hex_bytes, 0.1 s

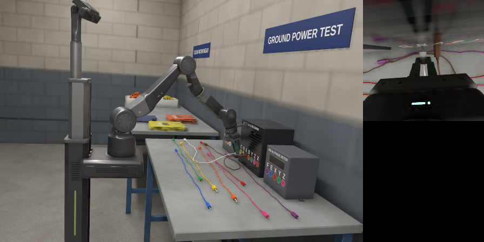R 349 453 1696, 33 94 7, 19 0 -98, 17. Base. Camera 1370, 1 17 99, 100 -7 0

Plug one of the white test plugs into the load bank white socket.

849802817800800800FFF800800800
